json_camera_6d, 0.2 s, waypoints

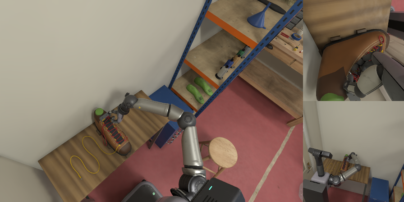R -247 93 931, -95 9 30, 23 84 48, 5, tips 15 27 90, 15 52 92, 5 36 62, -8 34 55. Base. Camera 1043, 17 -51 -84
{"arm": {"position": [-0.247, 0.093, 0.931], "rotation": [0.216, -0.530, 0.820, 0.231, 0.843, 0.485], "gripper": 0.005, "thumb": [0.015, 0.027, 0.090], "index": [0.015, 0.052, 0.092], "middle": [0.005, 0.036, 0.062], "ring": [-0.008, 0.034, 0.055]}, "base": [0.000, 0.000, 0.000]}

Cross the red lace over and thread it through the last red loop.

{"arm": {"position": [-0.247, 0.093, 0.931], "rotation": [0.217, -0.531, 0.819, 0.231, 0.843, 0.485], "gripper": 0.001, "thumb": [0.014, 0.030, 0.090], "index": [0.015, 0.048, 0.092], "middle": [0.005, 0.036, 0.062], "ring": [-0.008, 0.034, 0.055]}, "base": [0.000, 0.000, 0.000]}
